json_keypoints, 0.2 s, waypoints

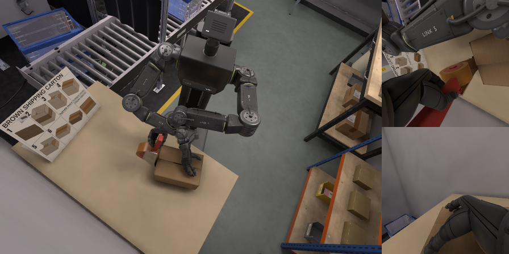R 512 108 901, 19 77 -61, 98 -10 18, 81, tips 18 -11 102, 18 88 105, 3 90 105, -11 90 102, -21 80 88. L 523 -120 1049, 84 -3 -54, 38 75 55, 9, tips 28 -31 102, 15 -59 106, 3 -48 104, -10 -42 101, -23 -47 92. Base. Camera 898 -32 1972, -50 4 -87, -23 96 18
{"right": {"points": [489.2, 15.4, 973.8, 462.7, 112.7, 891.7, 561.2, 102.8, 909.8], "thumb": [18.3, -10.9, 102.2], "index": [17.9, 87.6, 104.8], "middle": [3.4, 90.0, 104.9], "ring": [-11.0, 90.0, 101.9], "little": [-20.9, 79.7, 88.5]}, "left": {"points": [421.8, -116.5, 1113.8, 528.1, -108.9, 1056.8, 517.1, -130.8, 1040.9], "thumb": [27.7, -31.5, 102.1], "index": [14.6, -58.5, 106.1], "middle": [3.4, -48.0, 104.1], "ring": [-10.4, -42.4, 100.8], "little": [-23.2, -46.7, 91.7]}, "base": [0.0, 0.0, 0.000]}

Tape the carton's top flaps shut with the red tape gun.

{"right": {"points": [489.7, 16.7, 969.5, 467.1, 113.6, 888.1, 557.4, 104.6, 904.6], "thumb": [10.1, -6.4, 102.3], "index": [17.1, 89.8, 103.6], "ring": [-11.0, 89.7, 102.3], "little": [-22.9, 72.7, 90.5]}, "left": {"points": [420.5, -105.9, 1125.3, 525.7, -101.2, 1066.8, 518.1, -116.7, 1055.6], "thumb": [12.1, -64.4, 81.0], "index": [15.8, -25.6, 91.4], "middle": [4.2, -42.0, 102.0], "ring": [-10.4, -45.2, 101.8], "little": [-23.2, -46.8, 91.7]}, "base": [0.1, 0.0, 0.000]}
